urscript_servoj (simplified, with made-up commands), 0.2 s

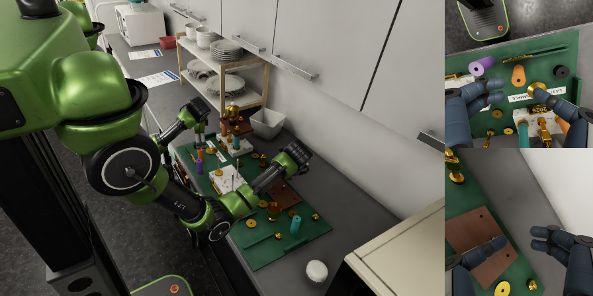R joints -8 23 87 28 -102 28, 685 -68 1118, 65 24 -73, 73 -45 51, 33, tips 0 -26 130, 12 24 131, -12 24 131. L joints 0 -3 124 -39 -104 -122, 434 287 1114, 0 0 -100, 29 96 0, 40, tips 0 29 130, 12 -28 131, -12 -28 131. Torso joints 827. Base. Camera 82 -623 1856, 36 70 -62, 89 -46 -1
right: servoj([-0.1318, 0.3941, 1.5193, 0.4940, -1.7867, 0.4849])
right: rq_move(188)
right: set_thumb([0.000, -0.026, 0.130])
right: set_index([0.012, 0.024, 0.131])
right: set_middle([-0.012, 0.024, 0.131])
left: servoj([-0.0056, -0.0523, 2.1687, -0.6885, -1.8124, -2.1355])
left: rq_move(174)
left: set_thumb([0.000, 0.029, 0.130])
left: set_index([0.012, -0.028, 0.131])
left: set_middle([-0.012, -0.028, 0.131])
set_torso([0.827])
set_base([0.000, 0.000, 0.0000])

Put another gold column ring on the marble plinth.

right: servoj([-0.0588, 0.4380, 1.4100, 0.5990, -1.8492, 0.8465])
set_base([0.000, 0.000, 0.0003])
